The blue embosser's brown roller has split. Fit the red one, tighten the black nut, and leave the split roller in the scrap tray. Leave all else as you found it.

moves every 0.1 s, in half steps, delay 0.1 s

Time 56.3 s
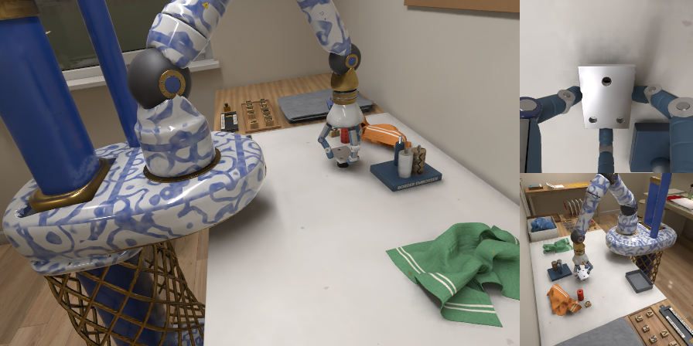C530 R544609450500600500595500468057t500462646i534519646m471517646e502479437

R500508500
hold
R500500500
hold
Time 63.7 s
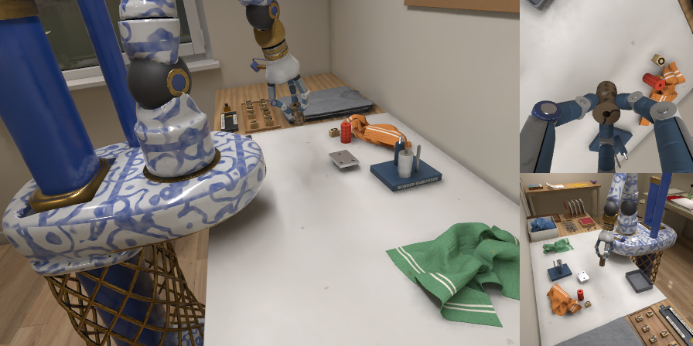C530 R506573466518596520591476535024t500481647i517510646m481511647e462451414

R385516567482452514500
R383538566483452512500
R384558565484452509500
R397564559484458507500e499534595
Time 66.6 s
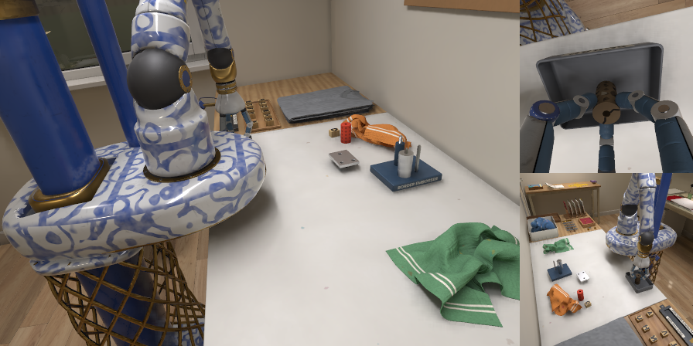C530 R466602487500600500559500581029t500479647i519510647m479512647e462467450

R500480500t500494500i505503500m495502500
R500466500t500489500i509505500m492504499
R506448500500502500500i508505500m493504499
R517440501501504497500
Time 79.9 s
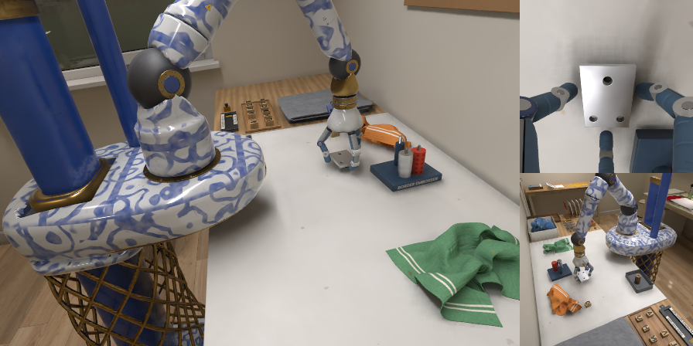C530 R544611450500600500595500469075t500454647i540523647m460523647e503480437

R500500500
hold
Rt500503500i497498500m502499500
Rt500509500i493495500m507496500
R501498502t500512500i490494500m510494500
Rt500504499i495497499m505497499
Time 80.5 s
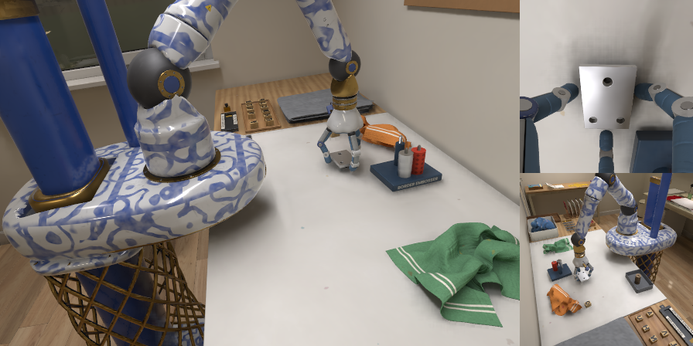C530 R544611450500600500595500469067t500460647i536521647m464521647e503480437

Rt500506498i491494497m509495498
Rt500510497i486490495m512493496
Rt500511497
hold
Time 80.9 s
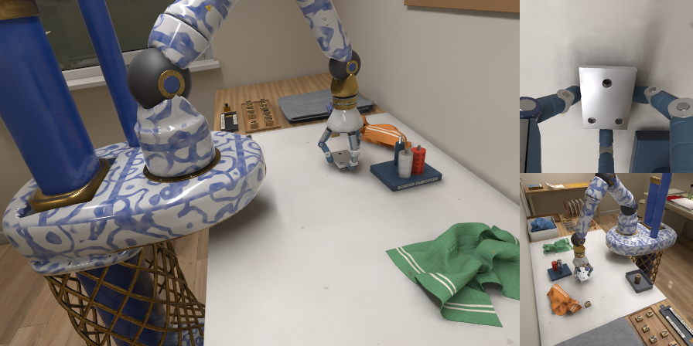C530 R544611450500600500595500469058t500461646i533520646m470517646e503480437

Rt500511497i488490496m509495497
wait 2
R500498500
R500494500
R500482500
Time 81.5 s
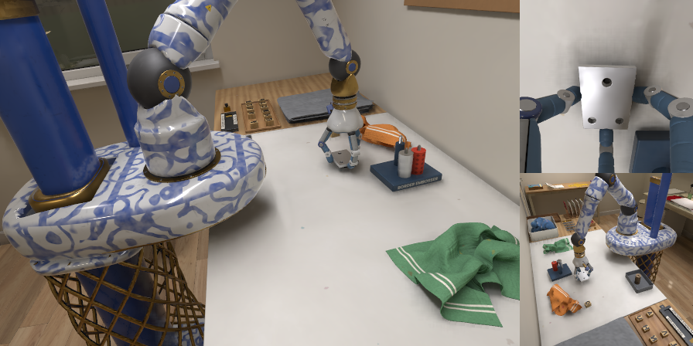C530 R544610450500600500595500469058t500462646i533520646m470517645e503480437

R500468500i489489496
R507442496
R517420488
R536412476
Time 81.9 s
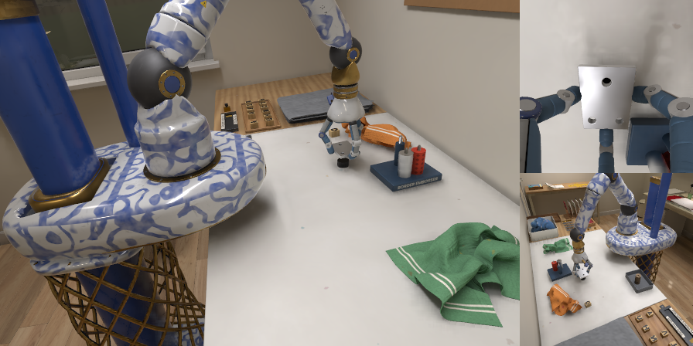C530 R545599449500600500595500469058t500461646i533519646m471517645e498473433

R557418462
R579442447
R595466436
R597488435i489488496m507494498
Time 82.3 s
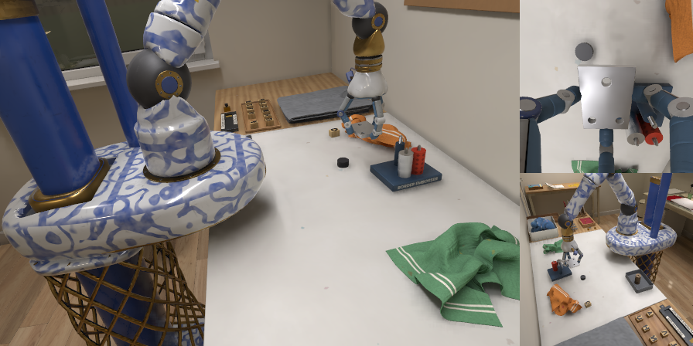C530 R561586439500600500595500469058t500461646i533519646m471517645e501472426

R588498442
R565502456500498500500
R545504469
R522508484
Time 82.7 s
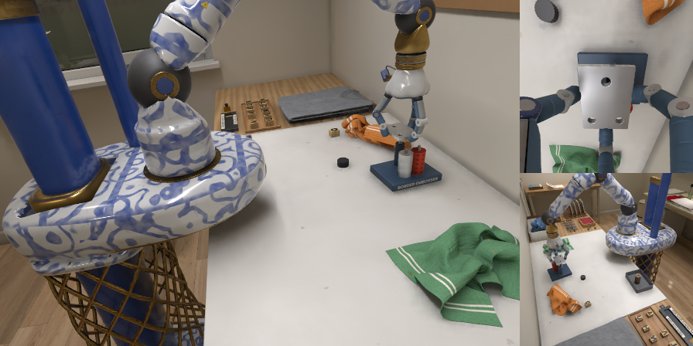C530 R576586429499600500595501470058t500461646i534519646m471516645e510478421

R509510495499500498500
R500508500
hold
hold
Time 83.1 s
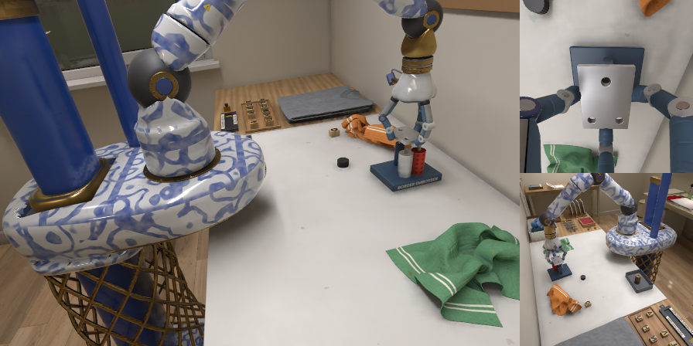C530 R577588429500600500595500470058t500461646i534519646m471516645e511480421

hold
R500500500
R501500496
R500502494
R501506496
R500510500
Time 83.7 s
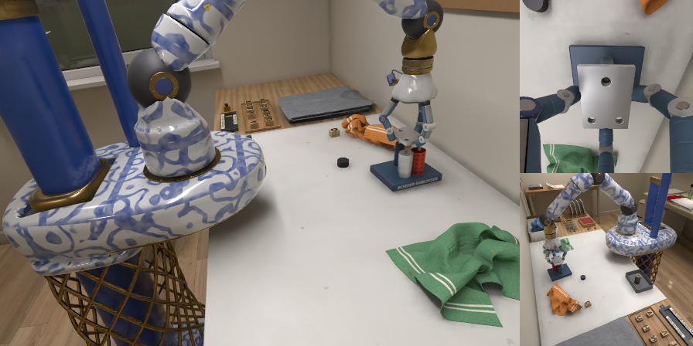C530 R577589428500600500595500470058t500461646i534519646m471516645e511480421

R500510500
R500510500
R499510498
R500510500t500512497i489488496m506495498
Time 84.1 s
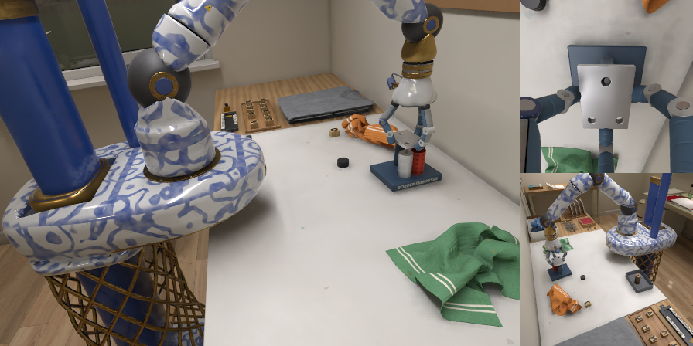C530 R577591428500600500595500470058t500461646i534519646m471516645e512481421

R500510500
R500510500
R499510498
R499508498
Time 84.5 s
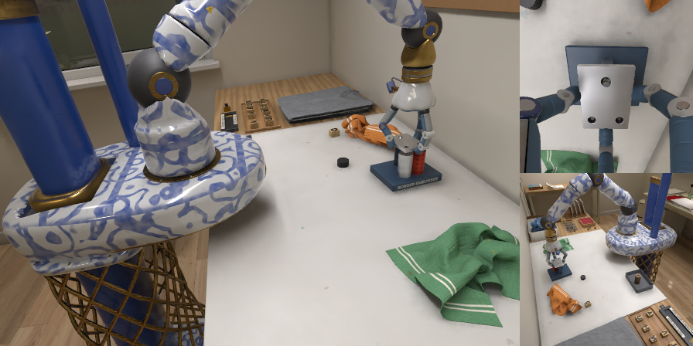C530 R577593428500600500595500470058t500461646i534518646m471516645e513482421

R500508500
R500508500
hold
R500498500m505495498
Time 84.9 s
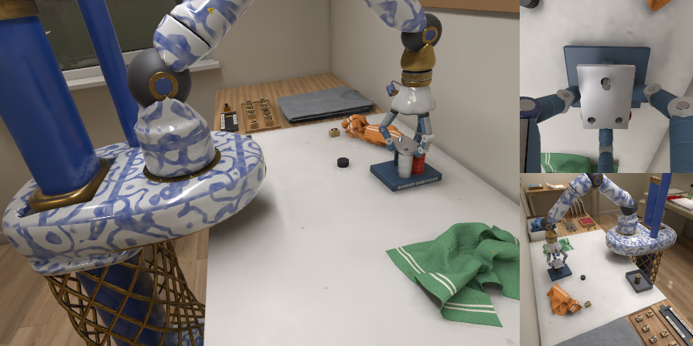C530 R577595428500600500595500470058t500461646i534518646m471516645e514483421

hold
hold
hold
hold
hold
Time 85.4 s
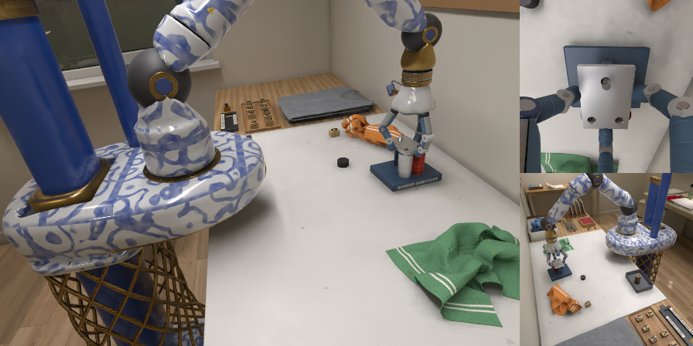C530 R577595428500600500595500470058t500461646i534518646m470516645e514483421

R498500501t500508498i493492498m503497499
R498500501500498500500t500502500i498498500m501499500
Rt500499500i501500500m499500500
R499500498500498500500t500499500i501500500m499501500
R499498498t500499500i501500500m499501500
R500494500
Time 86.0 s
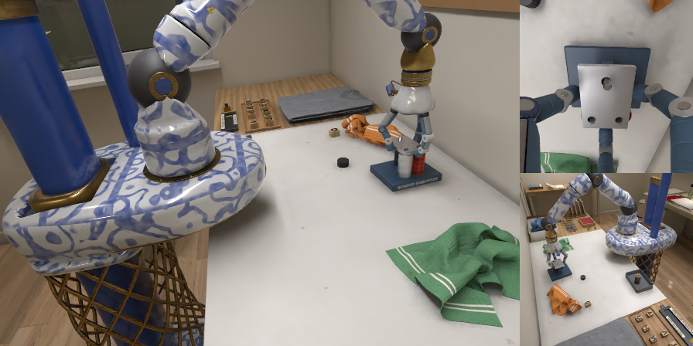C530 R577595428500600500596500471062t500459646i535520646m469517645e513483421

R500482500
R500470500
R496454501500498500500
R490448508501494497500t500501500m497502501
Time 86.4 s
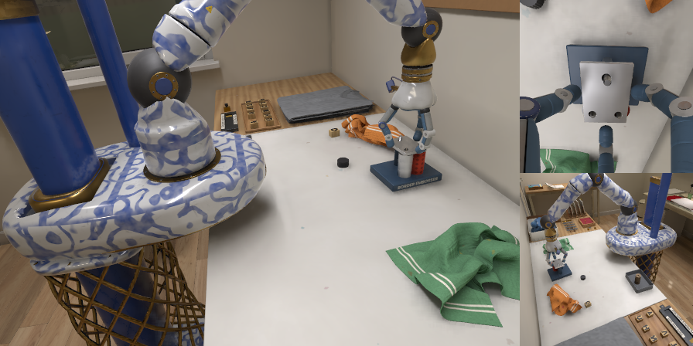C530 R577590428500600500596500471062t500459647i536520647m469517645e511479421

R472460518504482492500m496502501
R451480531506470487500i500501500m496502501
R427492547508456479500m498502500
R406500560508444472500m499501500
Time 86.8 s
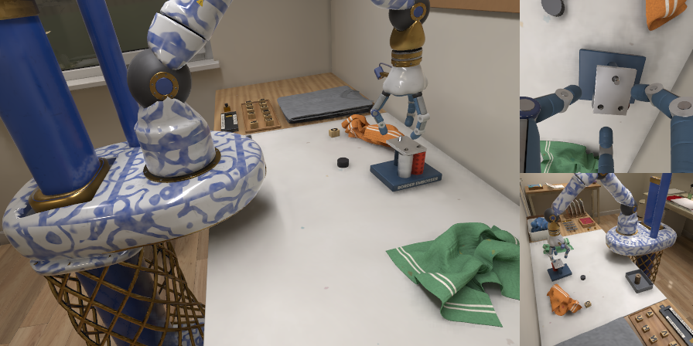C530 R570583433507600504599493487065t500460647i536520647m465519646e501469419

R395508566507436468500t500499500
R397520565504438467500
R411542556501448470500
R428560544501460477500
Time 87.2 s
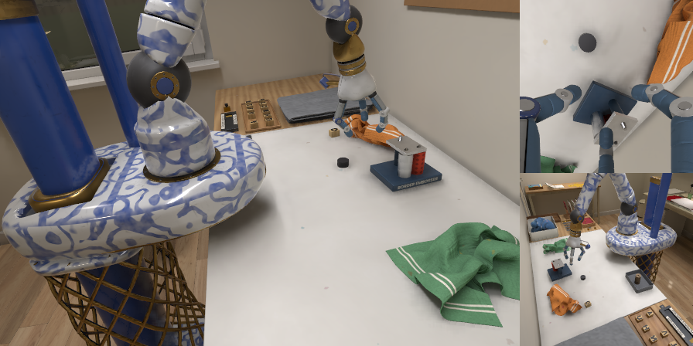C530 R547588447529594516589467533066t500459647i536521647m465520646e489461418

R457562529499474485500
R477554514500486494500
R491538505
R496524501
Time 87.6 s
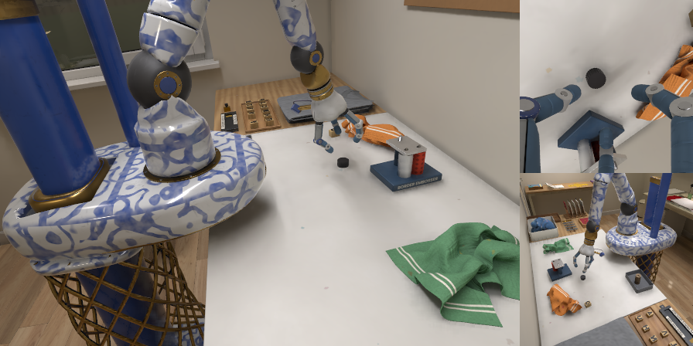C530 R541598451533592519581462544066t500459647i536521647m465520646e495466424

R500510500500500500500
hold
hold
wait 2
R502500499494492502500t500505500i495497500m505498500
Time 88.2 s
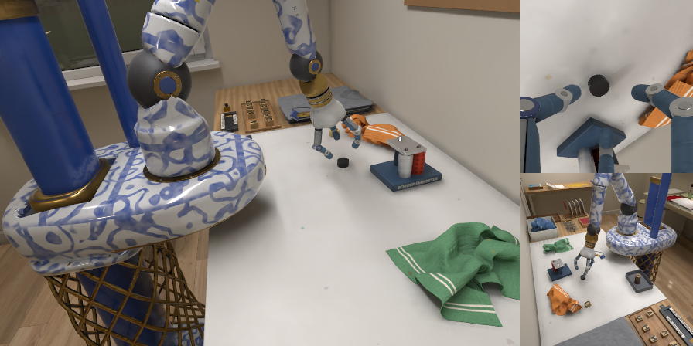C530 R541600452533592519581462544066t500459647i536521647m465520646e496467424

R503498501487478504500t500511500i490494500m509495500
R505498503478458511500t500503500i496498500m503498500
R508500504470442518500t500507499i491495498m509495498
R510504505468430523500t500503500i498499500m502499500
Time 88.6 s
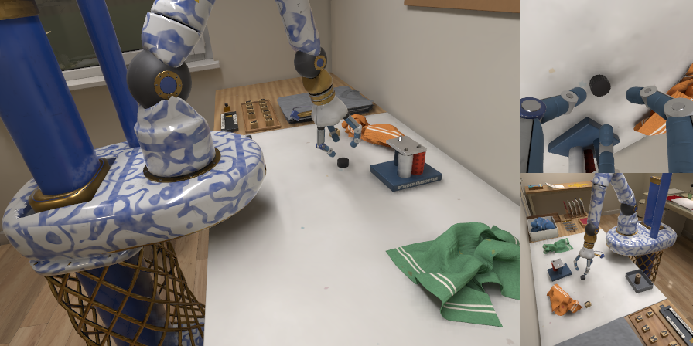C530 R541600452524596515571472565052t500465647i529517647m471517646e497468425

R508508506469426527500t500504499i496498499m503498499
R508524504476438524500t500507498i492495498m507496498
R505540503485454518500t500501500i499500500m500500501
R503548501493474511500t500504499i495497499m505497499
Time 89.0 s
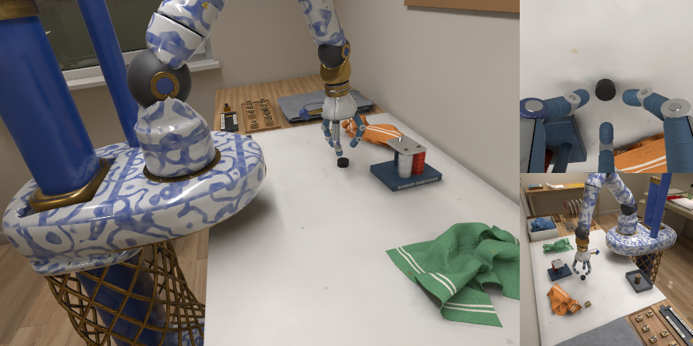C530 R542604452504600502534497594038t500472645i523513645m477514645e506476424

R500544500497490505500t500498502i504502502m497502502
R500534500
R500520500
R500508500t500499500
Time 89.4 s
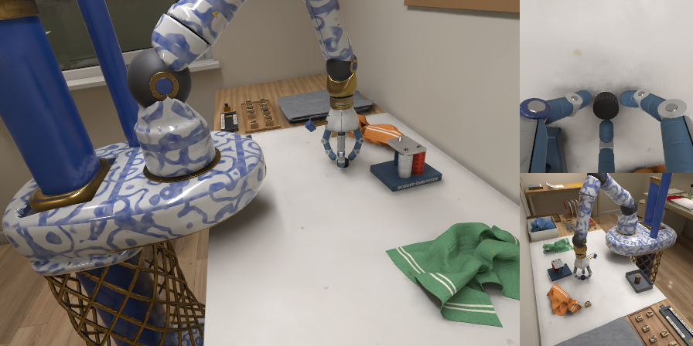C530 R543612453500600500526500597042t500471647i525514647m475515646e510481426

hold
hold
hold
R499500498t500503500i497498500m502498500
R501500497t500505500i495497500m504497500
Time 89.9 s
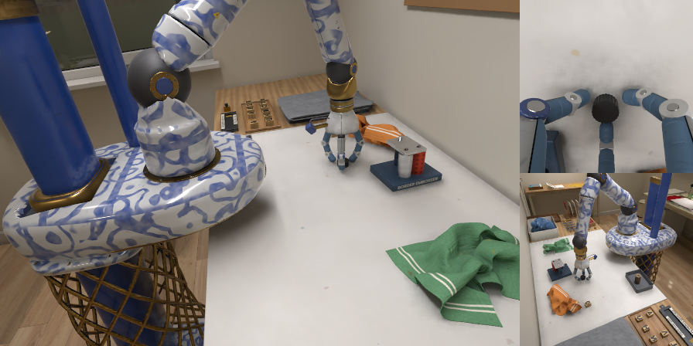C530 R543613453500600500526500596043t500471647i525515647m475515647e511481426

Rm504497500
Rt500505500i495497500m505498500
Rt500505500i495497500m505498500
Rt500505500i495497500m505498500
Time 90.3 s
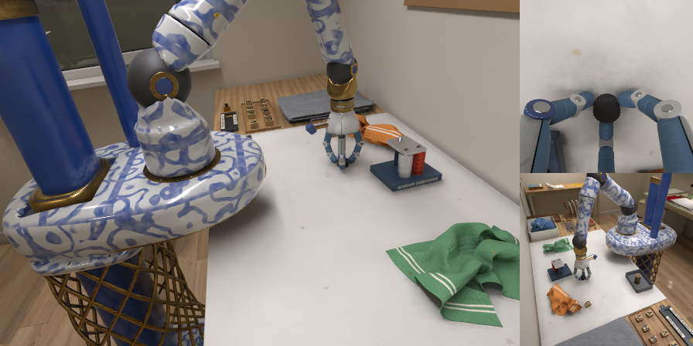C530 R543613452500600500527500596030t500477647i520511647m480512647e511481426

R500498500t500505500i495497500m505497500
R500494500t500502499i495498498m504498498
R500482500t500507496i489494494m510494494
R502464499500496500500t500512494i483491490m516491491
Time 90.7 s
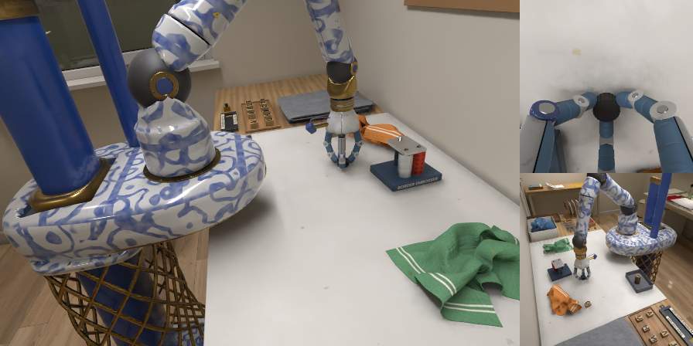C530 R543611452500600500527500596027t500479647i518510647m481511647e510480425

R510436497500482500500t500513494i483491490m517490491
R516412493500464500500i484491491m517491492
R529404484500440500500
R540410481501420502500
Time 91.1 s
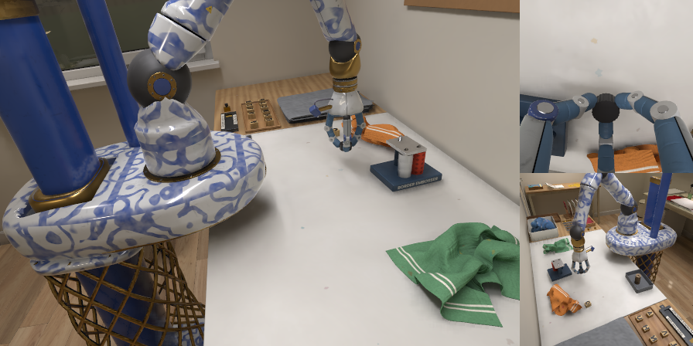C530 R546595451501600500501500600025t500479646i517510646m481510646e505472416

R546436479501408502500e502490449
R547464476501404502500
R547486476500402500500
R547498476500402500500
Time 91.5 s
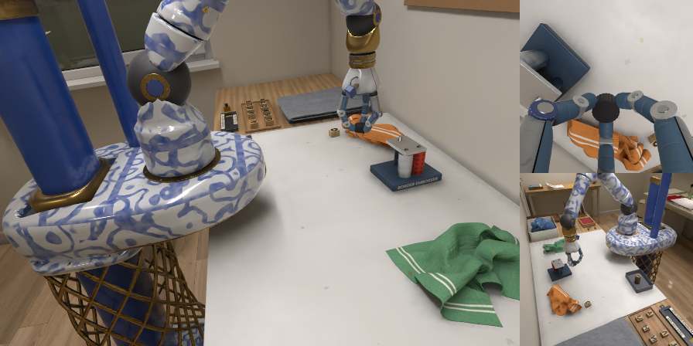C530 R556585446500600500437500578025t500479646i517509646m481510646e507472406

R545502477500402500500
R545502477500402500500
R545500477500402500500
R545500477500404500500
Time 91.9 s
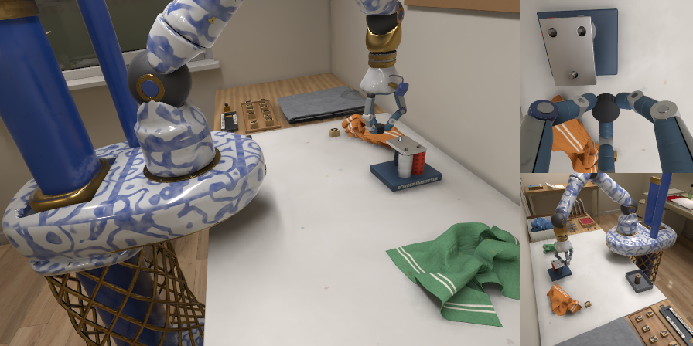C530 R566585441500600500402500517025t500479646i517509646m481510646e514478398

R543502478500408500500
R540502481500414500500
R530500484500434500500
R520500489500458500500
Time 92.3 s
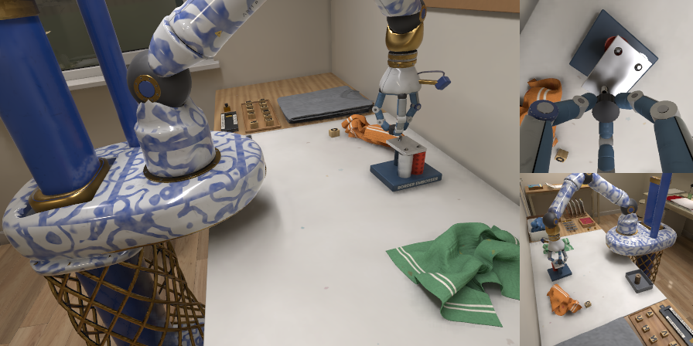C530 R574586437499600500409499459025t500479646i517509646m481510646e519485392

R509500495502478499500
R502500499
hold
hold
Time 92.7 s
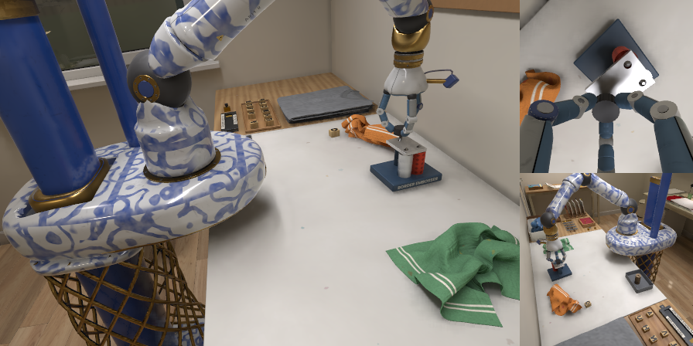C530 R575586436500600501413500450025t500479646i517509646m481510646e520486390

R500500500
R501500497
R501502497
R501506497
R499508498
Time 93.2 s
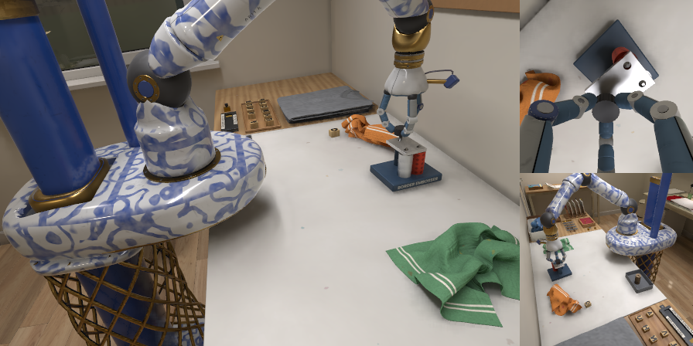C530 R575586436500600501413500450025t500479646i517509646m481510646e520487390

R500508500
R500508500
R500510500
R500510500
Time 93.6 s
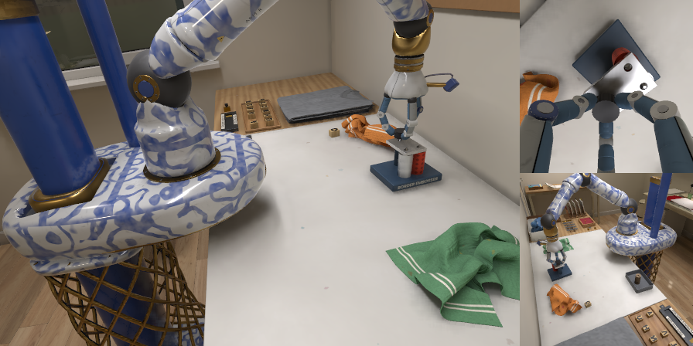C530 R575588436500600501413500450025t500479646i517509646m481510646e521488390

R500508500
R500506500
hold
R500500500
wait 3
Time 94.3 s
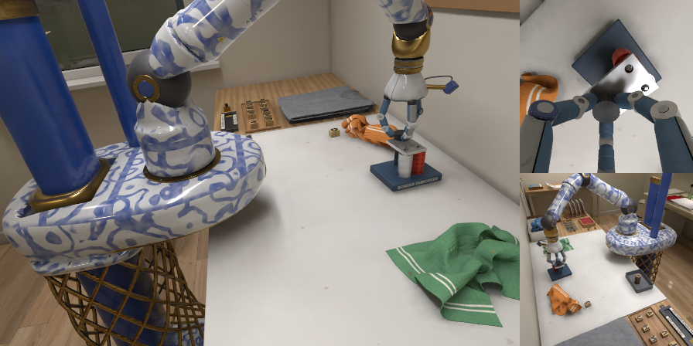C530 R576589436500600501413500450025t500479646i518510646m481511646e521488390

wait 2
R500500500498522501500
R500500500498548501500
R500500500499576498500
R499500498499596498500
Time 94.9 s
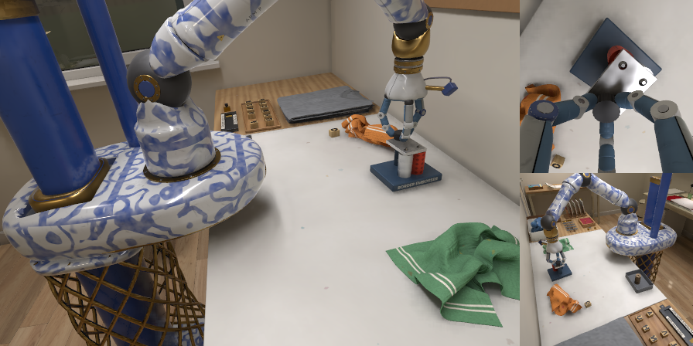C530 R575589436500600500402500480025t500479646i518509646m482511646e520486393

R499502498500606500500
R500502500500610500500
R500500500499610498500
R500502500497610499500
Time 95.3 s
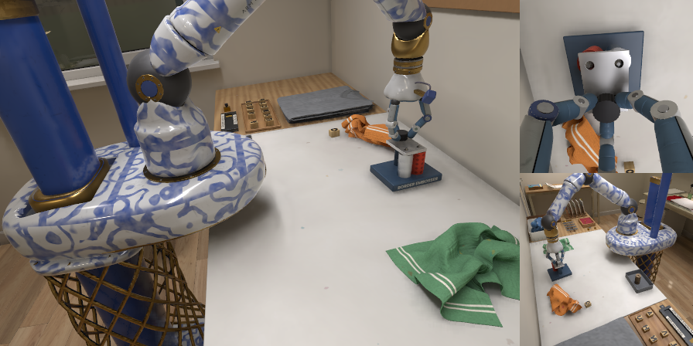C530 R575589436500600501417500555025t500480646i518509646m482511646e518483399

R500502500500608500500
R499502498500608500500
R499502498500608500500i483492492m515489492
R500502500500610500500
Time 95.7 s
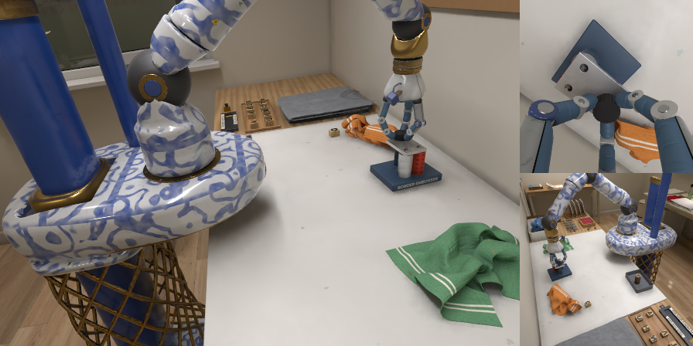C530 R575589436500600500481500598025t500480646i518509646m482511646e516481406

R499502498500610500500
R500502500497608499500
R501502497497608499500
R501502497499608498500
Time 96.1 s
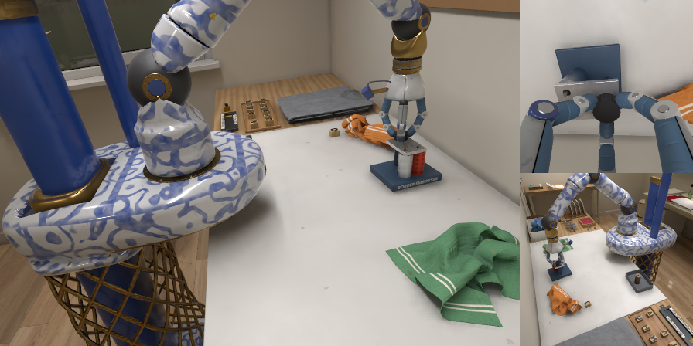C530 R575589436500600500557500582025t500480646i518510646m482511646e514480412

R501502497500610500500
R501502497500610500500
R501502497499608498500
R499502498499608498500i482493492m514489492
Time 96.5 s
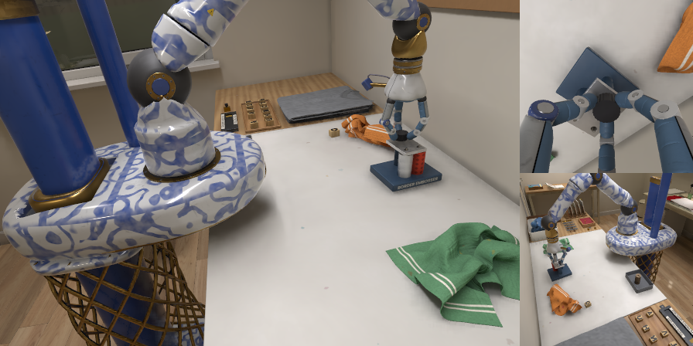C530 R575590437500600500599500517025t500480646i519509646m483511646e512480419

R499502498499610498500
R499502498499608498500
R499502498499608498500
R499502498499608498500
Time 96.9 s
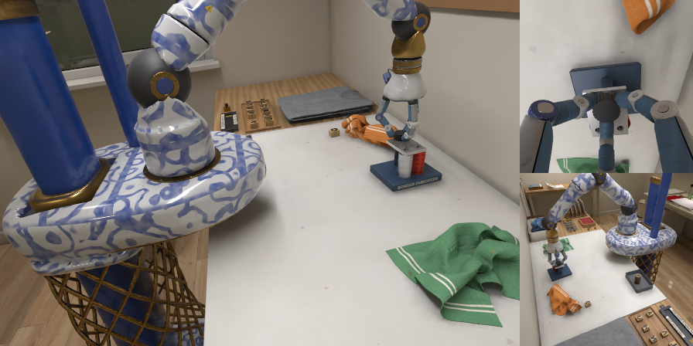C530 R575590437500600500581500441025t500479646i518510646m482511646e510480425

R499502498499610498500
R499502498500610500500
R499502498500610500500
R499502498499608498500
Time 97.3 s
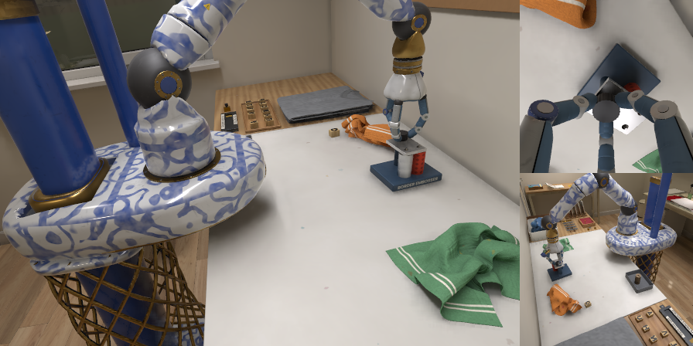C530 R575590437500600500504500400025t500479646i518509646m482510646e508482432

R499502498499608498500
R499502498499608498500
R500502500499608498500
R498502501499608498500
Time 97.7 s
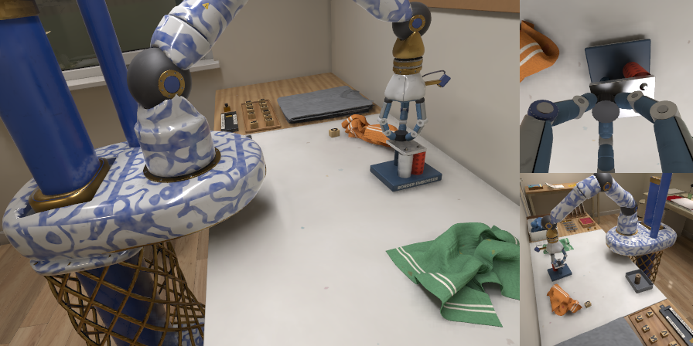C530 R575590437500600500439500420025t500479646i517510646m481510646e506485438

R498502501499610498500
R498502501499606498500
R498502501499586498500
R500502500500562500500
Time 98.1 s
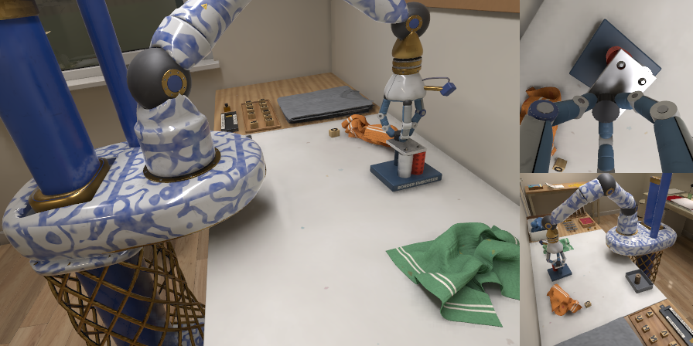C530 R575590437500600500402500482025t500479646i517510646m481510646e504488444

R500502500500534500500
R500502500500512500500
hold
Rm516491492
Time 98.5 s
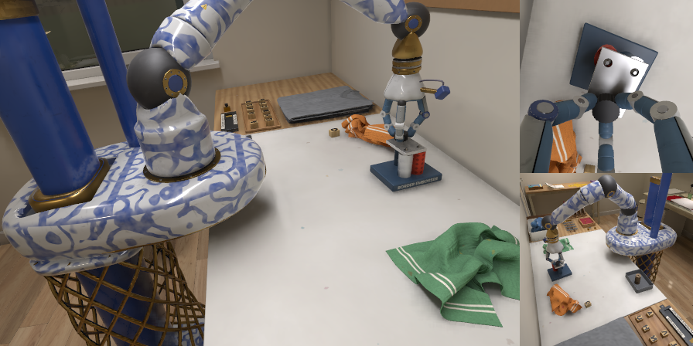C530 R575590437500600500400500497026t500479646i518510647m481510646e504489445

Rt500509496i488494494m512493494
Rt500503499i496498498m504498498
R500502500500496500500t500499500i501500500m499500500
Rt500499500i501501500m499500500
R498502501500494500500t500498500i501501500m499500500
R498502501500492500500t500498500i502501500m498501500
R500500500500486500500t500495500i505503500m496502500
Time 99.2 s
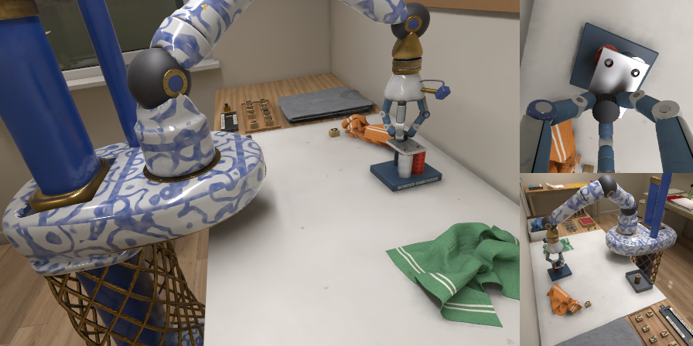C530 R575591437500600500400500494030t500477646i520511647m480511646e504488445

R500500500501470502500t500495500m496503500
R500500500501452502500
R500500500500426500500t500499500
R502498499500404500500
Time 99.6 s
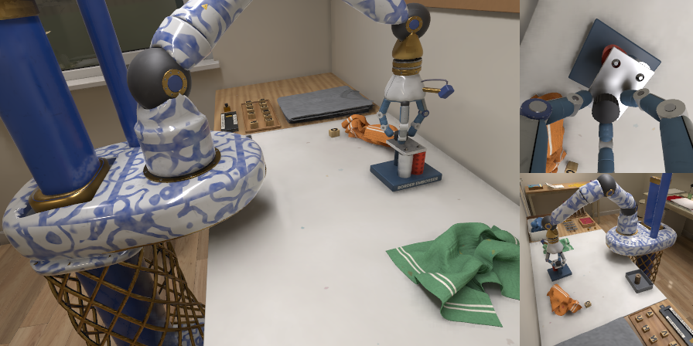C530 R575591437500600500405500468040t500472646i524514647m476514646e505487442

R500498500499394503500
R499500498499394503500
R500498500501392502500
R500498500501392502500
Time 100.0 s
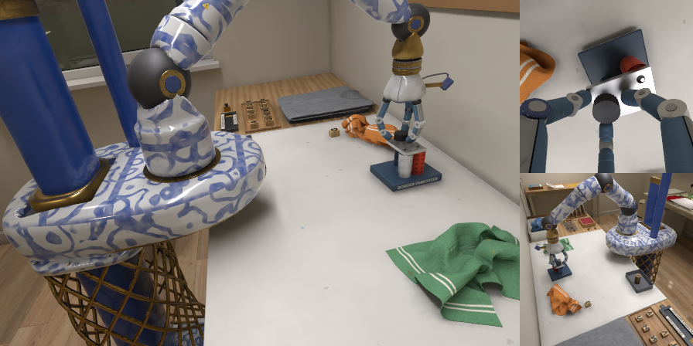C530 R575591437500600500454500411040t500472646i524514647m475514646e507484436

R502498499501392502500
R500500500501394502500
R499500498501394502500
R500500500501392502500
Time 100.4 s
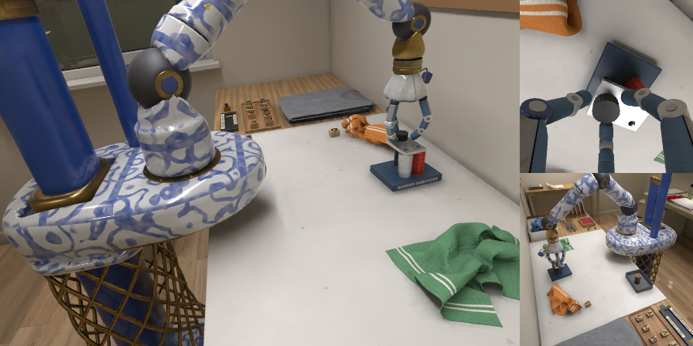C530 R575590437500600500531500405040t500472646i524514647m475514646e509482429

R500498500501392502500
R500498500501392502500
R500500500501394502500
R500500500500394500500
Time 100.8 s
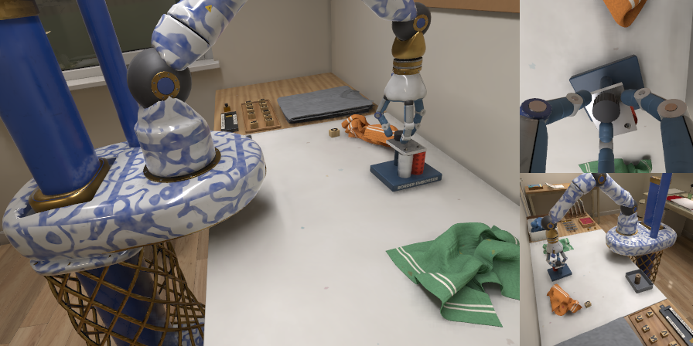C530 R575590437500600500589500455040t500472646i524514647m475514646e511480423

R500500500500392500500
R500498500501392502500
R499498498499392503500
R500500500501394502500
